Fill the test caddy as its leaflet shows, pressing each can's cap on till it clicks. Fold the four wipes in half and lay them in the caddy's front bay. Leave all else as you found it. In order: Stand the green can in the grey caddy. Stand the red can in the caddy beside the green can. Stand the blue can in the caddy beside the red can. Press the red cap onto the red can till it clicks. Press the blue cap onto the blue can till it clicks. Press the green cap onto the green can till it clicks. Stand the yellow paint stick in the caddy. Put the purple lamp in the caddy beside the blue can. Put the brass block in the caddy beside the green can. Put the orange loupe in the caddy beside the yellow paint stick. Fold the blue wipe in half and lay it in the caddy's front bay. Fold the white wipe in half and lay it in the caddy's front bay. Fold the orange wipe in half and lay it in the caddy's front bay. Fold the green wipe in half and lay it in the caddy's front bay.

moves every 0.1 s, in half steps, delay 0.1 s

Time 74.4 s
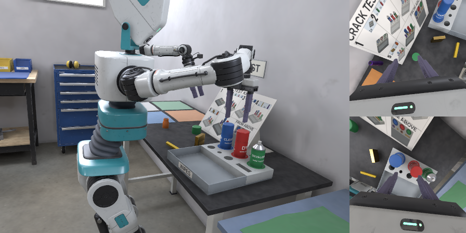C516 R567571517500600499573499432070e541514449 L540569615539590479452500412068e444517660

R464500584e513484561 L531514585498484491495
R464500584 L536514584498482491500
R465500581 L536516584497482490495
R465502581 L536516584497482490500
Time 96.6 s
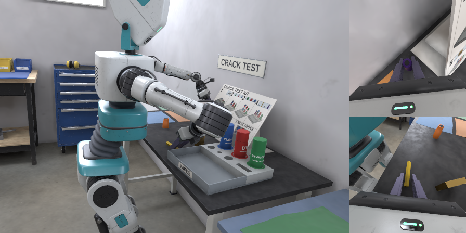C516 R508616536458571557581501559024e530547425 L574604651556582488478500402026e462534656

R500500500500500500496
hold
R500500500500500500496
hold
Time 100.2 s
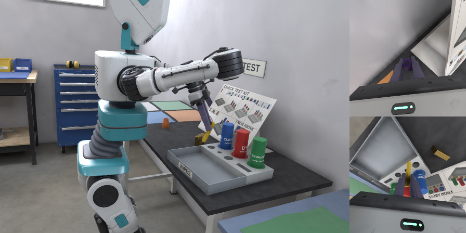C516 R545584516547588492525495597017e541510453 L574604651556582488478500402026e462534656

R536496487491484472500e498492504
R536496487492484473500e497492502
R534498488492484473500
R528508491493488478500
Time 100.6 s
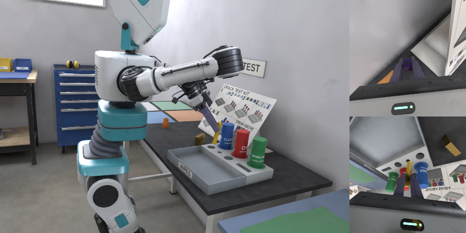C516 R553584513565576494512498599017e541509453 L574604651556582487478500402026e462534656

R518520494496492485500
R509526498497496492500
R502526499
R500516500500500500500
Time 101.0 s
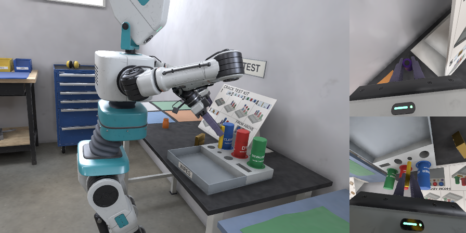C516 R556589513571571494508500600017e542513456 L574604651556582488478500402026e462534656

hold
hold
hold
R500502500
R500506500
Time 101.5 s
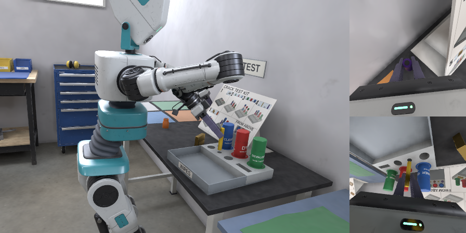C516 R556590513570571495508500600017e543513456 L574604651556582487478500402026e462534656

R499510498
R500510500
R500510500
R500512500
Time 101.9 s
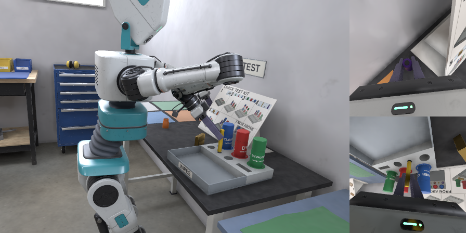C516 R556592513570571495508500600017e543515456 L574604651556582488478500402026e462534656

R500512500
R500512500
R500510500
R500510500
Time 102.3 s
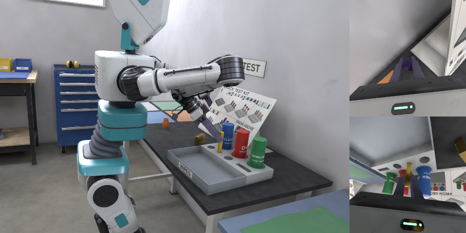C516 R556595512570571495508500600017e544516457 L574604651556582488478500402026e462534656

R500512500
R500512500
R500510500
R500510500
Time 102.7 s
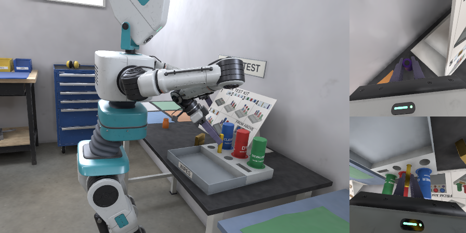C516 R556597512570571495508500600017e544518458 L574604651556582488478500402026e462534656

R500512500
R500512500
R500510500
R500510500
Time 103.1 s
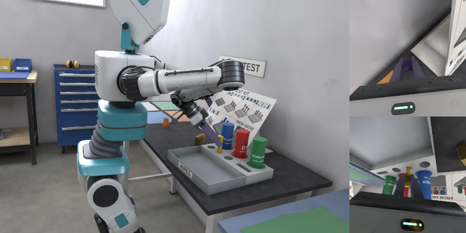C516 R556600513570571495508500600017e545520459 L574604651556582488478500402026e462534656

R500510500
R500510500
R500510500
R499510498
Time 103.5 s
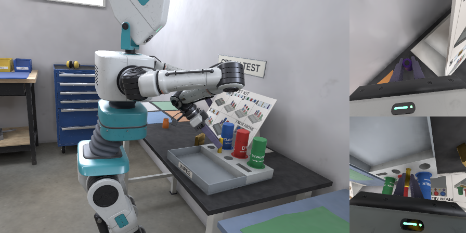C516 R556601513571570495508500600017e545521460 L573604651556582488478500402026e462534656

R500500500
hold
hold
hold
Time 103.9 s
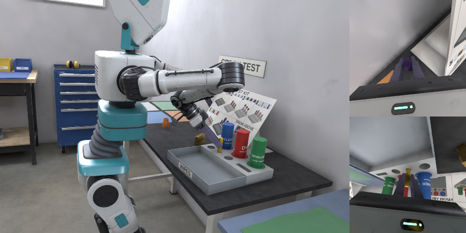C516 R556601513570571495508500600017e545521459 L574604651556582488478500402026e462534656

hold
hold
R499500498500500500517
hold
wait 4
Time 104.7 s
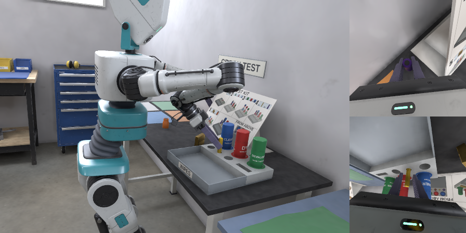C516 R556601512570571495508500600034e545521459 L574604651556582488478500402026e462534656

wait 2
R500492500500500503500
R500478500501502504500
R497462502502504509503
R494448505501506512500
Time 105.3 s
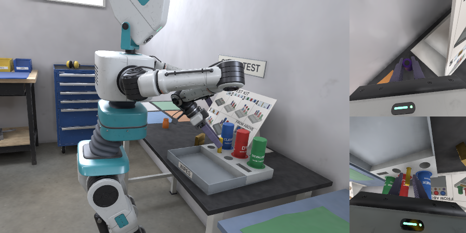C516 R556598512568573494509500600034e544517456 L574604651556582488478500402026e462534656

R491446512502510516510
R487454523503512520500
R485464532506514523519
R478470537504516525500
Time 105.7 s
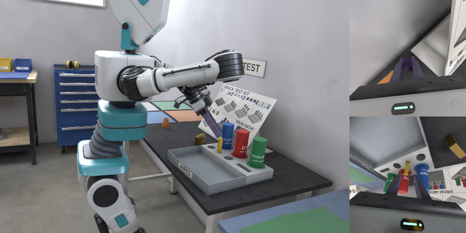C516 R553587516557581491516499599053e542511455 L574604651556582488478500402026e462534656

R478470540504516525509
R477470541507516525500
R477476541507518525509
R479484544507518525500
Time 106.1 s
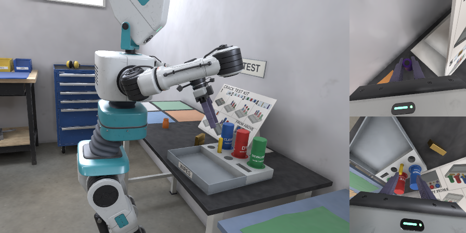C516 R548580525539591489529499596071e542508462 L574604651556582488478500402026e462534656

R480494549510516525508
R480508556513516523500
R482520558512518521507e507514535
R483526562512518521500
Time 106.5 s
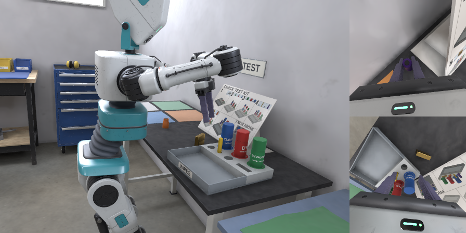C516 R543580536520598491542499591086e544511470 L574604650556582488478500402026e462534656

R484530561512516521508
R484530561512516521500
R487536548511514517500
R492544529507508509500
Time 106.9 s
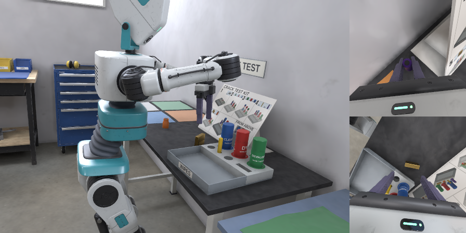C516 R540586550503600498553501585094e546517477 L574604650556582487478500402026e462534656

R497544512
R500536503
R500524500
hold
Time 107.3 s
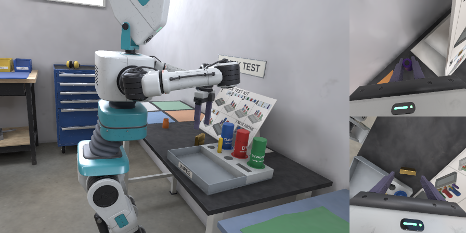C516 R539595552500600500555500583094e546522478 L574604651556582487478500402026e462534656

R500502500
hold
hold
R500510500
R500520500501500502497
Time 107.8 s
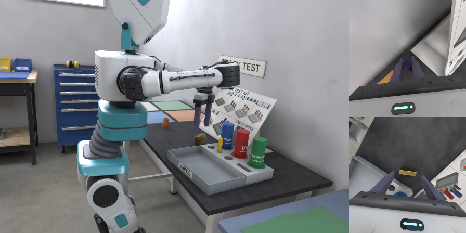C516 R539596552500600500555500583094e546522478 L574604651556582487478500402026e462534656

R500532500
R500538500
R498540501
R498538501500500500497
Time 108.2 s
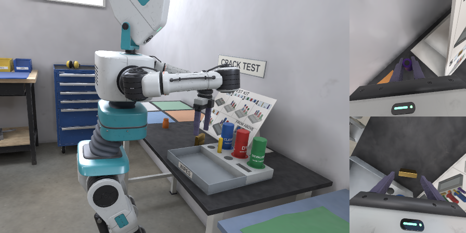C516 R539603552499600500555500583091e547527478 L574604650556582487478500402026e462534656

R498530501
R501520502
hold
hold
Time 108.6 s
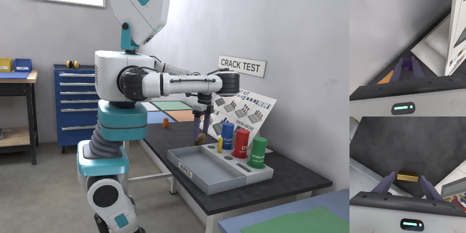C516 R539609553499600500555500583088e547529479 L574604651556582487478500402026e462534656

hold
R500500500500500500493
hold
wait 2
R500500500500500500493
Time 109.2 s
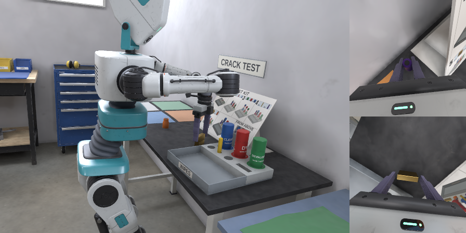C516 R539609553499600500555500583081e547529479 L574604651556582487478500402026e462534656

hold
R500500500500500500493
hold
R500500500500500500493
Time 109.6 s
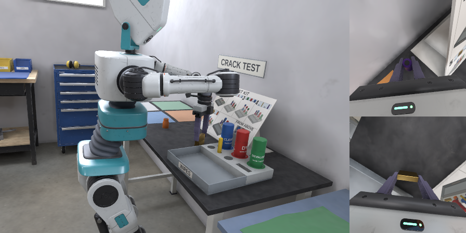C516 R539609553499600500555500583070e547529479 L574604651556582487478500402026e462534656

hold
hold
R500500500500500500504
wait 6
R500482500500502500500 L500500500500500500493
R500464500500506500500e498472497
R501440502502508499500e496462498
R500422500499510498500 L500498500500500500504
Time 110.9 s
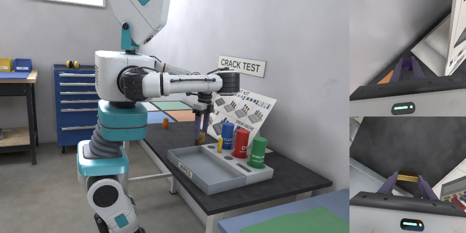C516 R539605552499600500558500582070e547525478 L574604651556582487478500402026e462534656

R500414500499512498500 L496484501
R500418497500512500500 L491468502
R504430486502516499500 L484448502
R506444475502522499500 L479438499
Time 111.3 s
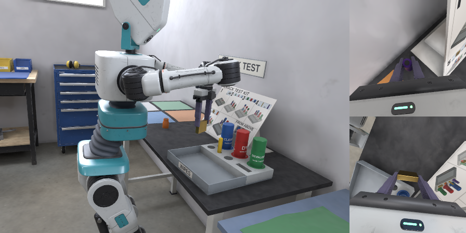C516 R539587552500600500565500576070e545517476 L572599651556582488478500402025e460531657

R509464463500526500500 L468438492500498500500
R513478454500530500500 L456446483
R515486448500532500500 L443458476500496500500
R515488445500532500500 L434466468500496500500
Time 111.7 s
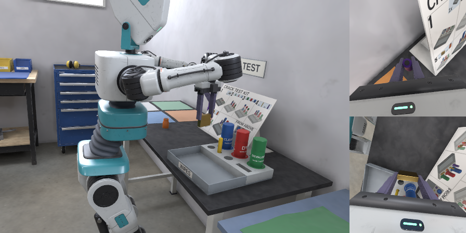C516 R542581543500600501580500561070e545514466 L564586649556582489480500402025e449526660

R515488445498532501500 L435470462498496501500
R514488446498534501500e489492450 L438474460498496501500
R514488446500534500500e486492450 L449478454498494501500
R514488446499532498500e485496448 L460482445498494501500
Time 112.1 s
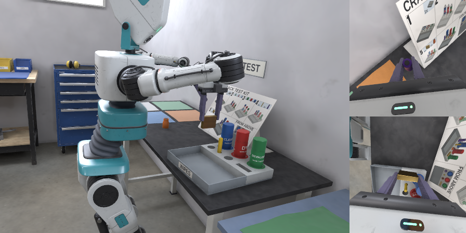C516 R545579531500600500592500538070e542513454 L550580640557582491484500401025e438524662

R515490445499532498500e484498451 L472488435500494500500e495482497
R516490446500532500500e482500451 L483494430500492500500e512480496
R515488448500532500500e482502451 L491496423498492501500
R514490446500532500500e480504452 L497498418498492501500
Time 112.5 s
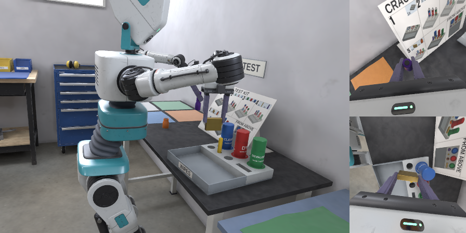C516 R548577519500600500599500514070e538514443 L545578626557582494490500401025e439521662

R516492449500532500500e481504459 L498500417500492500500
R520494454498534501500e483504465 L498500417500492500500
R522496460500534500500e485504471 L500498419500492500500
R522500463500532500500e486506473 L498500420498492501500
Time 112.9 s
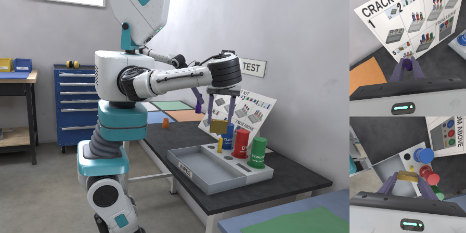C516 R552576508500600500599500489070e534515434 L545578608557582498496500400025e452516657

R523504464499532498500e487506477 L497500418498492501500
R524504466499532498500e488508479 L497500418500492500500
R524502466500532500500e488508479 L498498417500492500500
R524502466500534500500e488504481 L498498417500492500500
